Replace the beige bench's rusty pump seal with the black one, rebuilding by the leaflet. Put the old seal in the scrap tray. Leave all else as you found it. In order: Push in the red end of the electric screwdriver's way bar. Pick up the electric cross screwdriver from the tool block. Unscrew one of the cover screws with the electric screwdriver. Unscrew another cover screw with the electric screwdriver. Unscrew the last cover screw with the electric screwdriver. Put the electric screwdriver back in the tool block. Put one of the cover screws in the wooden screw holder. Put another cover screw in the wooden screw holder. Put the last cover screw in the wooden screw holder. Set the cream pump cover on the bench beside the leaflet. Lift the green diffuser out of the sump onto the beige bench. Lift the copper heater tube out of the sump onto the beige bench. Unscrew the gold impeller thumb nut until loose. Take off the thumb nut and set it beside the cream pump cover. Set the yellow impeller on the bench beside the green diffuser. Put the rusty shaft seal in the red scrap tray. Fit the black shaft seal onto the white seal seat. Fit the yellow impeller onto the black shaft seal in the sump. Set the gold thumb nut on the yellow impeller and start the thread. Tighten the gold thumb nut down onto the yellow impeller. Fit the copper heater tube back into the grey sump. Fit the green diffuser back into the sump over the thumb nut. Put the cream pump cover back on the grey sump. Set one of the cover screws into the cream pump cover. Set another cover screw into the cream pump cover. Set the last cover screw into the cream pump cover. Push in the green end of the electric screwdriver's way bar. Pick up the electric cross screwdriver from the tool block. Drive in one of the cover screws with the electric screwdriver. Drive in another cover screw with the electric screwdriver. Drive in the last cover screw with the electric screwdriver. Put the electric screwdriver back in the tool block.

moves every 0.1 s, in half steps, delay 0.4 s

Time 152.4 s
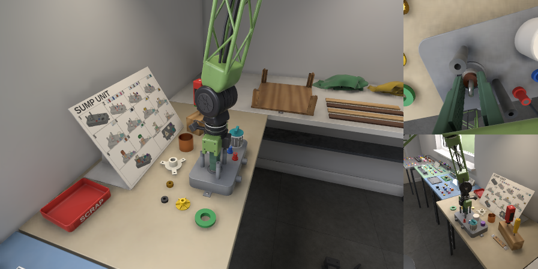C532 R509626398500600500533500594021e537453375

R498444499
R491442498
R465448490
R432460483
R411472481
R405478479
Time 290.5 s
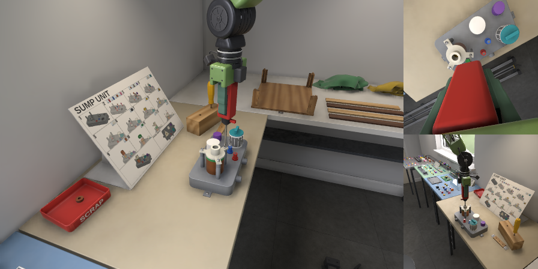C532 R518578405500600500559500581041e567421359

hold
hold
hold
hold
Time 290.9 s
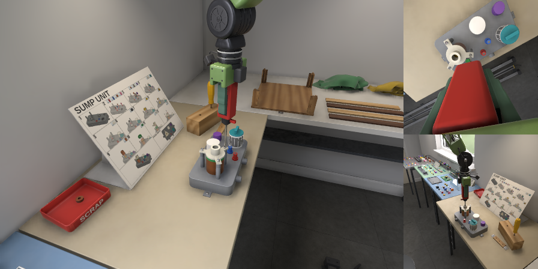C532 R518578405500600500559500581041e567421359

hold
hold
hold
hold
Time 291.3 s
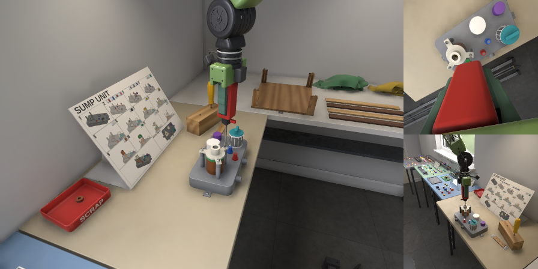C532 R518578405500600500558500581041e567421359

R500504500
R500500500500504500500
R500498500500498500500
R500496500500494500500
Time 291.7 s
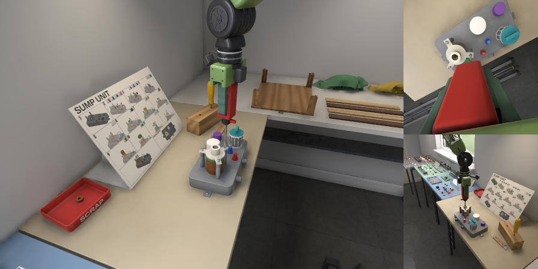C532 R518578405500600500557500582041e567421359

R500492500500492500500
R500486500500492500500
R500474500
R498466493
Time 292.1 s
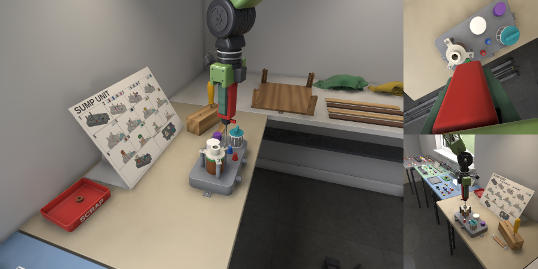C532 R518578405500600500556500583041e567421359

R489462469500504500500
R478464440500508500500
R472478425500510500500
R475494428500510500500
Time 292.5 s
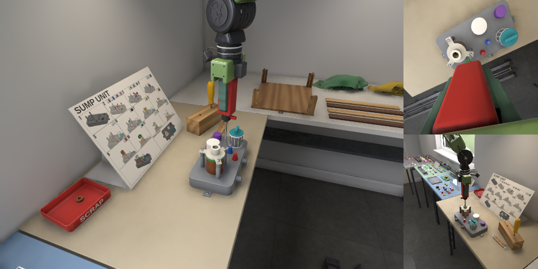C532 R518574405500600500553500585041e568419357

R483516454
R495528481
R500522497
hold
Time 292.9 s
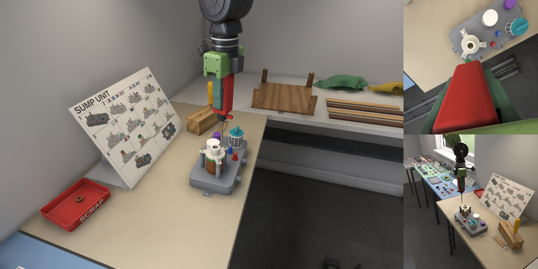C532 R513568392500600500558500582041e569414348

hold
hold
hold
hold
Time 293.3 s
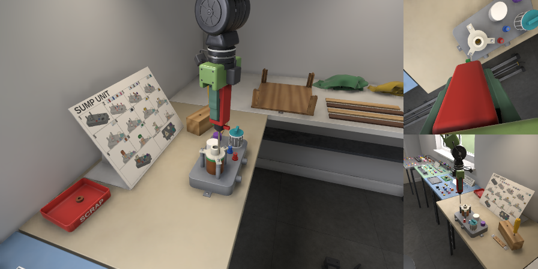C532 R511573388500600500559500581041e566416346

hold
R500508500
R500518500
R500520500
R500512500
R500510500
R500510500
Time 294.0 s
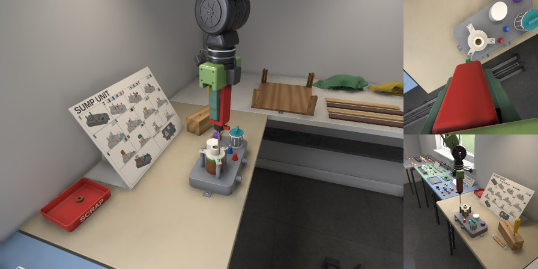C532 R512573387500600500559500581041e565416347

R500510500
hold
R500512500
hold
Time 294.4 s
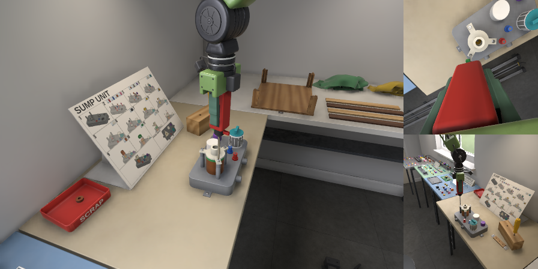C532 R511577388500600500559500581041e563418348

hold
R500514500
hold
hold
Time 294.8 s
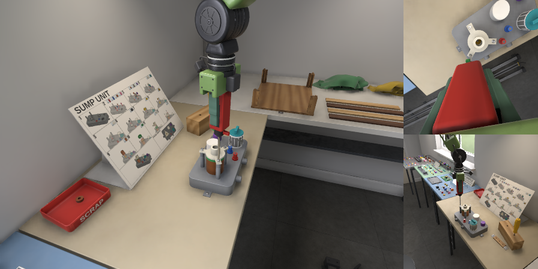C532 R511577388500600500559500581041e563418348

hold
hold
hold
hold
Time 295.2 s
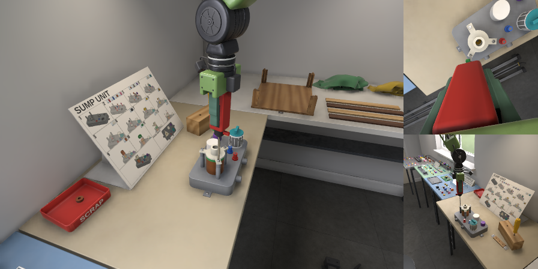C532 R512577387500600500559500581041e563418348

R500512500
hold
R500512500
R500512500
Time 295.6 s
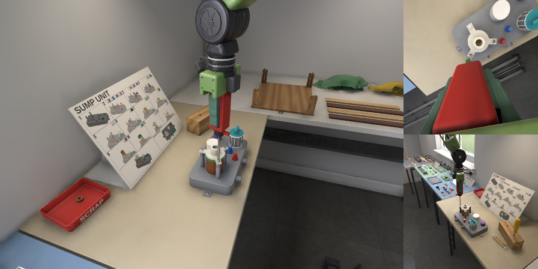C532 R512577387500600500559500581041e563418348

hold
hold
R500512500
hold
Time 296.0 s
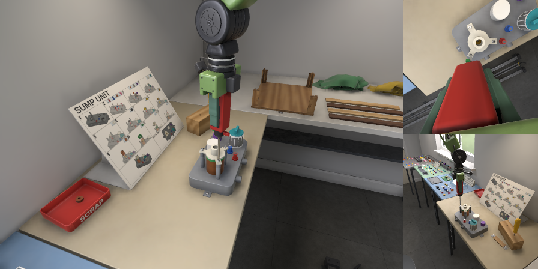C532 R512577387500600500559500581041e563418349

R500512500
hold
hold
hold
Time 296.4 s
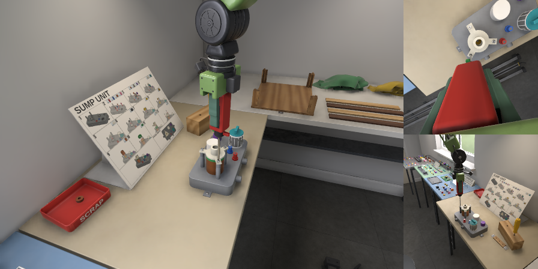C532 R512578387500600500559500581041e563418349

hold
R500510500500502500500
hold
hold
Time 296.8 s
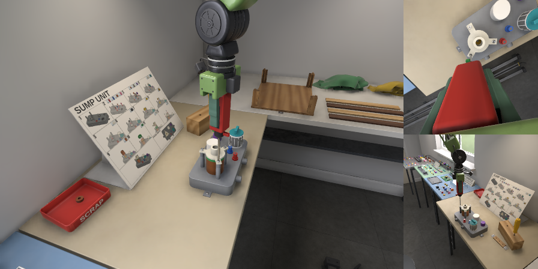C532 R511578387500600500559500581041e563418349

hold
hold
hold
hold
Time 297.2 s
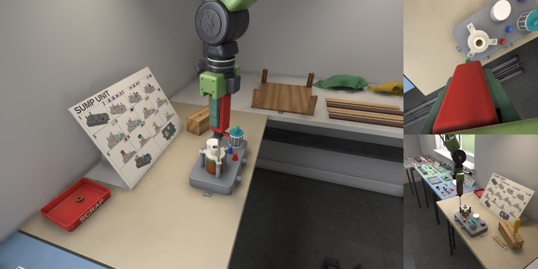C532 R511578387500600500557500582041e563418349

hold
R500504500
R500500500500502500500
R500498500500498500500
R500496500500492500500
R500492500500492500500
R500486500500494500500
R500476500500496500500
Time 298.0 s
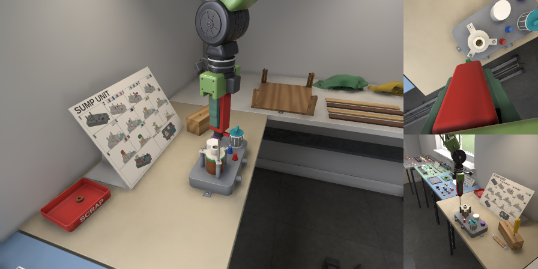C532 R512578387500600500558500582041e563418348

R496466505
R478460526500504500500
R459464547500508500500
R448480561500510500500
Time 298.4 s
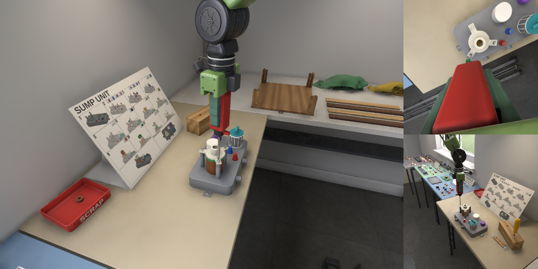C532 R511576387500600500554500584041e563418348

R451496560500510500500
R468516538
R488530516
R499518502
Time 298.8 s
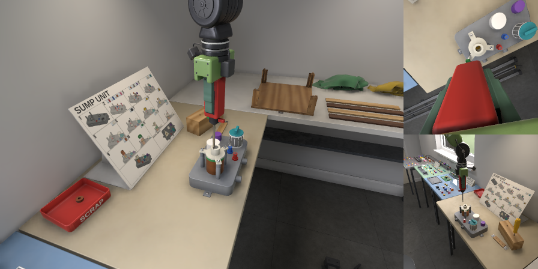C532 R507569393500600500555500583041e565417348

R500506500
hold
hold
hold
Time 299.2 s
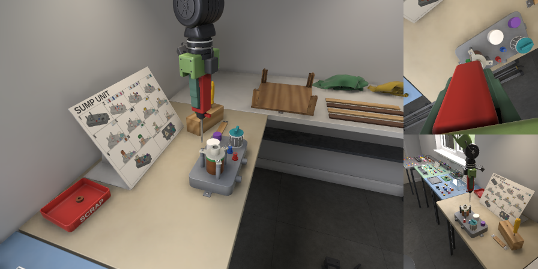C532 R499572402500600499559500581041e560422354

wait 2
R500508500
R500518500
R500518500
R500512500
R500510500
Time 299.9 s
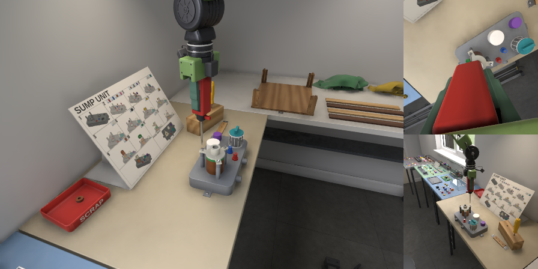C532 R499573402500600500559500581041e559423354

R500512500
hold
R500512500
hold
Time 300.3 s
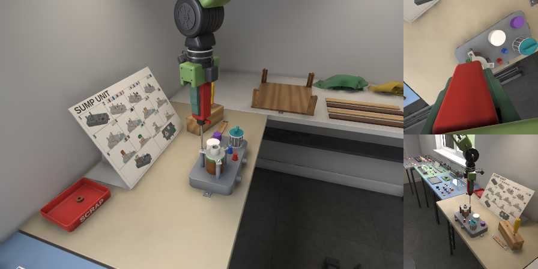C532 R499576402500600500559500581041e558425355

R500514500
hold
R500514500
hold
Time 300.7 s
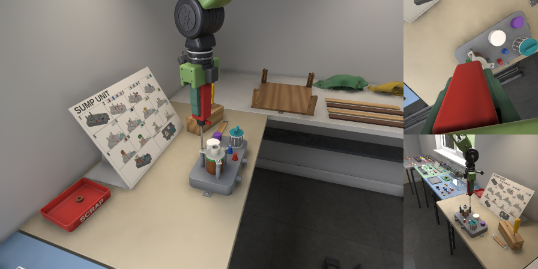C532 R499577402500600500559500581041e557425355

R500514500
hold
hold
R500514500
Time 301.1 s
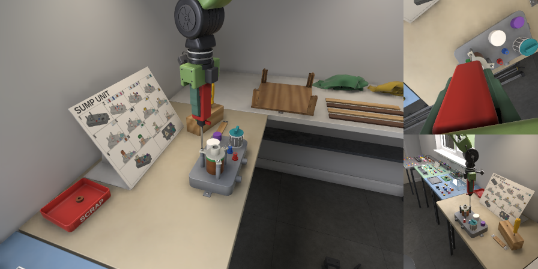C532 R499577402500600500559500581041e557425356

hold
hold
hold
hold
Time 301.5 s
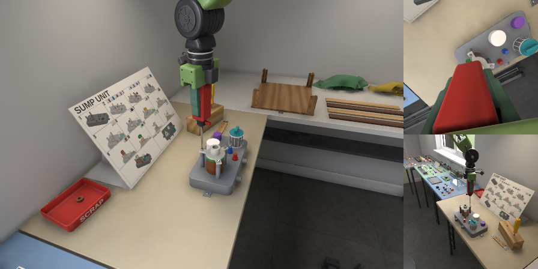C532 R499577402500600500559500581041e557425356

hold
R500514500
hold
hold
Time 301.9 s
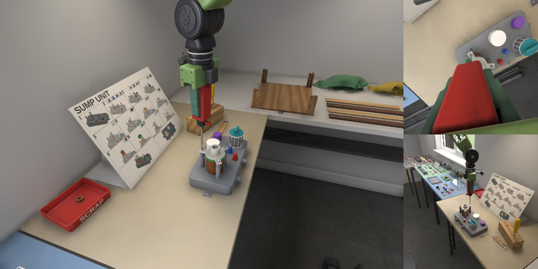C532 R499577402500600500559500581041e557425356

hold
hold
hold
hold
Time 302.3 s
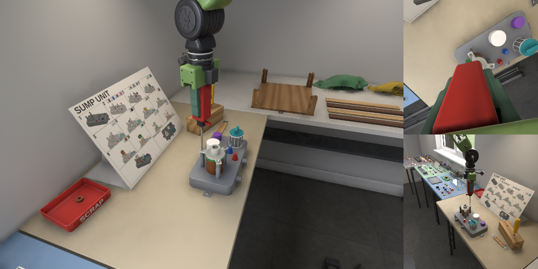C532 R499577402500600500559500581041e557425356

R500512500
hold
hold
hold
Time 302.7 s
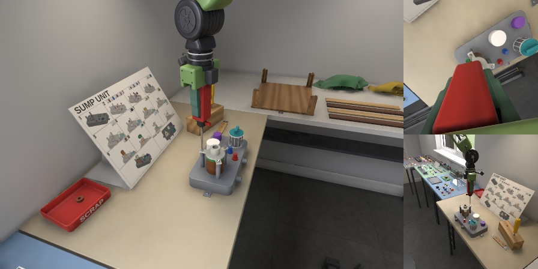C532 R499577402500600500559500581041e557425356

hold
hold
hold
R500510500500502500500
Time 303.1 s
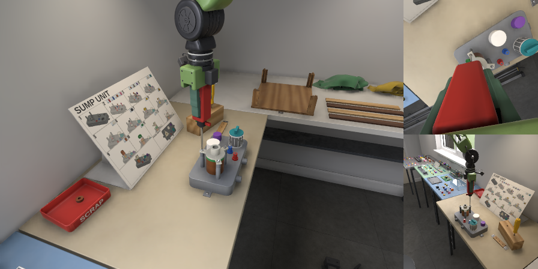C532 R499578402500600500559500581041e557425356

hold
hold
hold
hold
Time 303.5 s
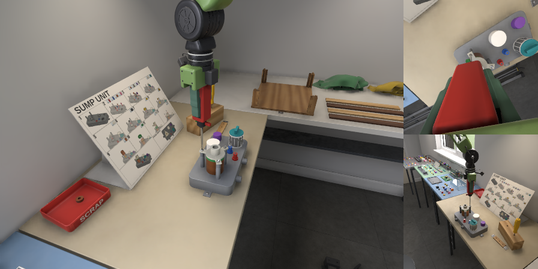C532 R499578402500600500558500581041e557425356

hold
hold
hold
R500504500
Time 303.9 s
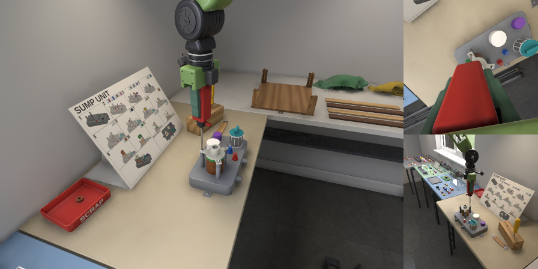C532 R499578402500600500558500582041e557425356

R500498500500500500500
R500496500500496500500
R500494500500492500500
R500488500500492500500
R499478504500494500500
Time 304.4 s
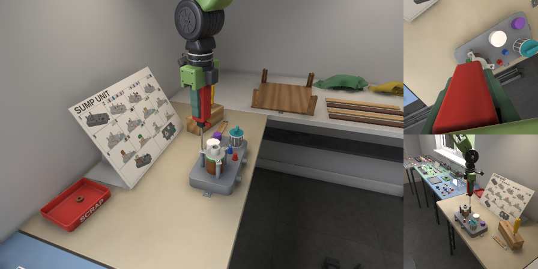C532 R499578402500600500558500582041e557425356

R500470523
R499468547500502500500
R498480577
R495496598500502500500
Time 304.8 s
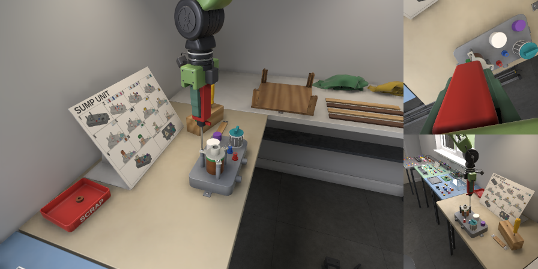C532 R499577402500600500554500584041e557425355

R495506608500504500500
R496504606
R497502604502502501500
R496504606502504501500
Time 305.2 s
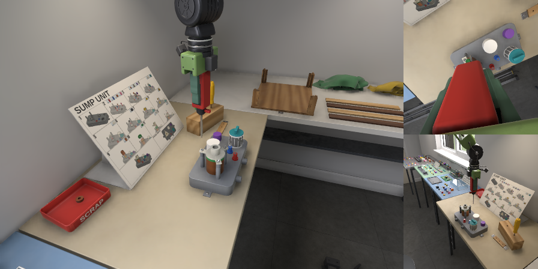C532 R499571412500600500554500584041e560425359

R496506606
R496504606500502500500
R496502606500504500500
R496504606502504501500
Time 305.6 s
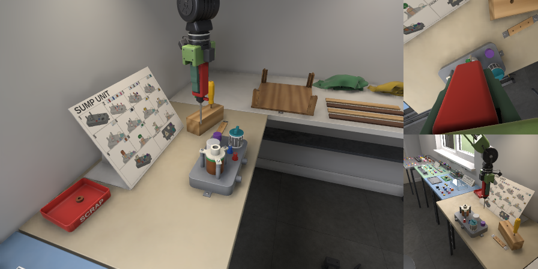C532 R498572435500600500555500583041e559433373

R497508602
R497514592502502501500
R497528559
R497538523501502498500
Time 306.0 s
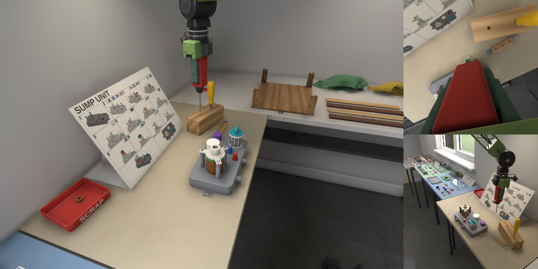C532 R497573459500600499558501582041e559445387

R500526503
hold
hold
hold
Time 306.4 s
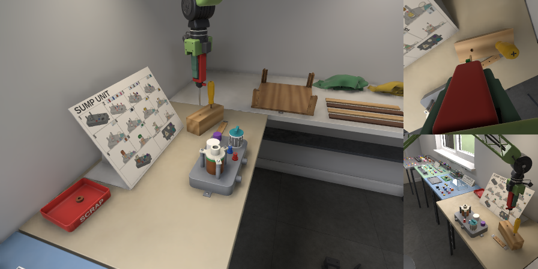C532 R497577478499600499559501581041e558457399

hold
hold
hold
hold
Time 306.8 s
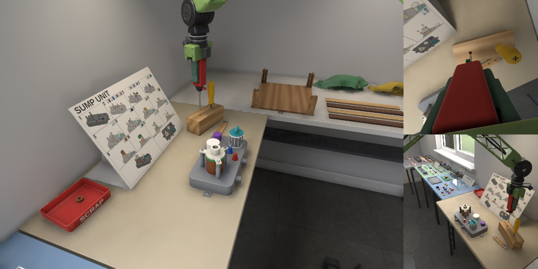C532 R497581479500600500559500580041e557459400

R499516502
R498534503
R499536502
R500528500
R500524500
R500526500
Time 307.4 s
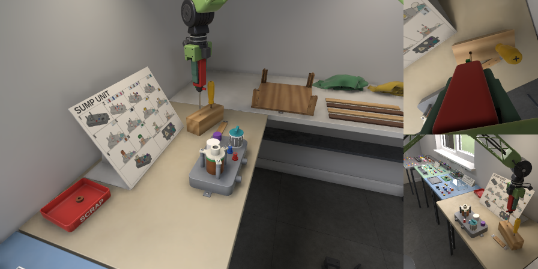C532 R496582479500600500559500580041e556459400

R500524500
R500524500
R500536500
R500542500
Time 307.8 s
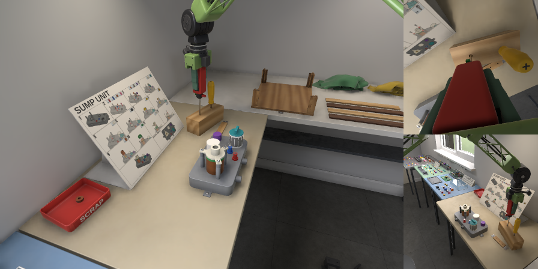C532 R496590479500600500559500580041e555463402

R500536500
R500524500
hold
R500502500
